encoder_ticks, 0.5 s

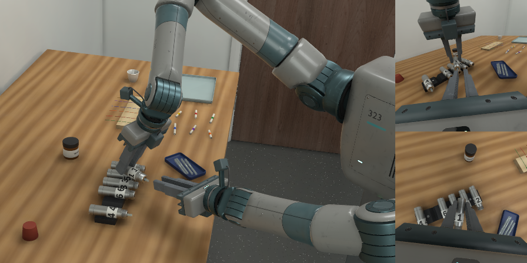R joints -32 130 14 121 88 -70 136, 491 -516 68, 5 -42 -91, -100 -10 -1, 24. L joints 90 -6 -113 93 -41 -11 -47, 473 -401 66, -1 -97 -26, -100 1 0, 16. Torso joints 561. Camera 1325 427 876, -66 -57 -48, -68 73 8
1682,3522,2204,3430,3045,1251,3598,24,3077,1975,767,3107,1583,1918,1510,16,561

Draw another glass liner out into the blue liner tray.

1697,3516,2188,3438,3066,1229,3647,0,3066,1920,778,3036,1589,1938,1515,16,561
